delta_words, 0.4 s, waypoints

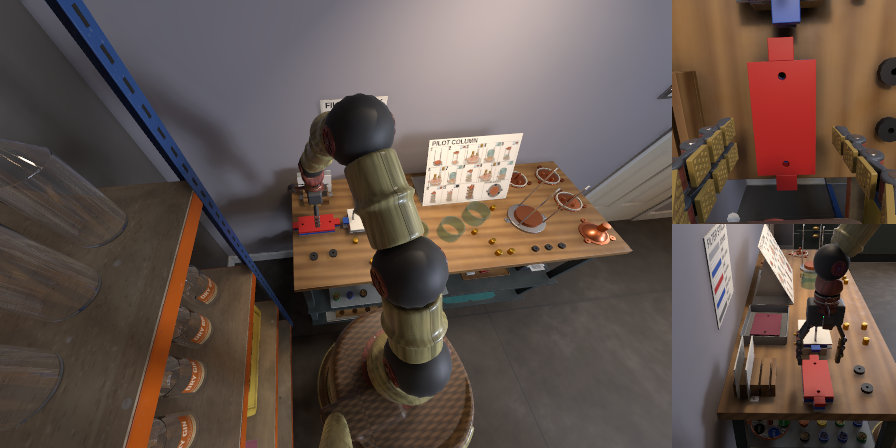R -78 821 597, -1 100 3, 12 3 -99, 94. Base. Camera 925, 0 83 55, 100 0 0

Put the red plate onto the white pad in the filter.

R left 6 down 26 away 2 tipnear 2 tipright 1 open 6 B500500500
